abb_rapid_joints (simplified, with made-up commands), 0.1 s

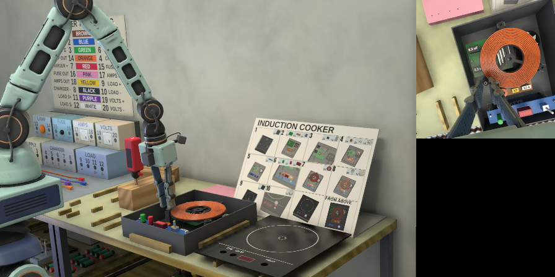R joints 34 28 5 127 3 19 -31, 394 -182 75, 12 0 -99, 0 -100 0, 18. Torso joints 378. Base. Camera -723 -1419 613, 71 67 -21, 67 -74 -7
MoveAbsJ [33.6,27.7,5.4,127.5,2.6,18.6,-31.1], v10, fine, tool0;
g_MoveTo 17.6;
Set_torso [377.8];
Set_base [0.0,0.0,0.0];

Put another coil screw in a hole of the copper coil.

MoveAbsJ [31.0,25.8,4.9,125.8,2.6,22.0,-28.8], v150, fine, tool0;
g_MoveTo 17.7;
